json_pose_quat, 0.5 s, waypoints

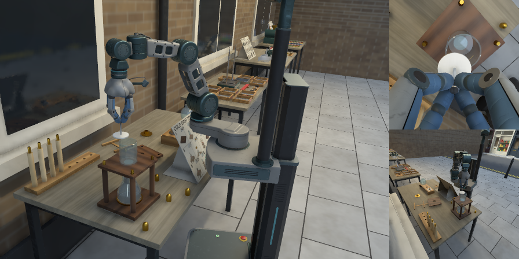R 512 220 385, 0 0 -100, 37 93 1, 9, tips 0 -14 158, 14 0 158, 0 14 157, -14 0 158. Base. Camera 148 1345 835, 6 -92 -39, -99 -9 6
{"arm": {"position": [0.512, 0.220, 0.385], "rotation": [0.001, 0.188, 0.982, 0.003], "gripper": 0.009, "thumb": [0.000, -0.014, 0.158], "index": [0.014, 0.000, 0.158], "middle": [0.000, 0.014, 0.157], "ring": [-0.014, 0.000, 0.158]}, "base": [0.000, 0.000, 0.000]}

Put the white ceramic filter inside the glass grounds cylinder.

{"arm": {"position": [0.484, 0.227, 0.384], "rotation": [0.000, 0.176, 0.984, 0.002], "gripper": 0.000, "thumb": [0.000, -0.007, 0.154], "index": [0.003, -0.001, 0.152], "middle": [0.000, 0.006, 0.153], "ring": [-0.003, -0.001, 0.153]}, "base": [0.000, 0.000, 0.001]}
